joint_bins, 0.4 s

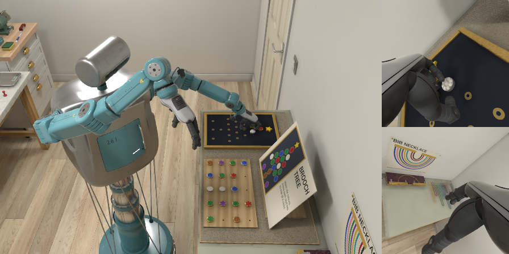R joints 122 -16 -54 38 55 -106 46, 505 55 621, 0 0 -100, 100 0 0, 96, tips 15 -12 123, 21 106 124, 4 106 125. L joints -46 49 38 77 51 -33 23, 175 724 38, 0 0 -100, -63 -77 0, 23, tips 16 -21 107, 17 -73 108, 6 -44 74. Torso joints 457. Base. Camera 1201 -436 1386, -61 45 -65, 61 79 -3

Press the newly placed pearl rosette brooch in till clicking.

129 126 128 125 128 129 127 255 128 128 128 128 128 128 128 128 128 136 125 118 118 130 138 122 61 128 128 128 128 128 128 128 128 128 128 128 128 128
